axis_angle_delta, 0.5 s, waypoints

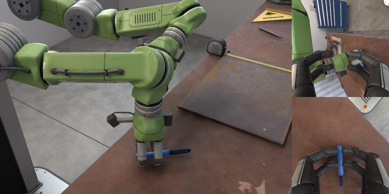R 602 77 5, -1 -1 -100, -64 77 0, 6, tips 18 -12 129, 18 10 130, -18 11 129, -18 -11 129. L 541 141 149, -1 -89 -45, 6 45 -89, 34, tips 18 25 130, 18 -25 130, -18 -25 131, -18 25 130. Camera 881 -346 555, -45 67 -59, 83 56 0

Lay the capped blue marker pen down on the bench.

right position: 0.0 0.0 -0.7; rotation: 0.50 -0.86 -0.10 0.5; gripper: 0.0; thumb: 0.0 0.9 -0.6; index: 0.0 -1.5 -1.0; middle: 0.0 -1.5 -0.9; ring: 0.0 1.5 -1.0
left position: 0.0 0.0 0.0; rotation: 0.16 0.40 -0.90 0.1; gripper: 3.5; thumb: 0.0 0.0 0.0; index: 0.0 0.0 0.0; middle: 0.0 0.1 0.0; ring: 0.0 -0.1 0.0
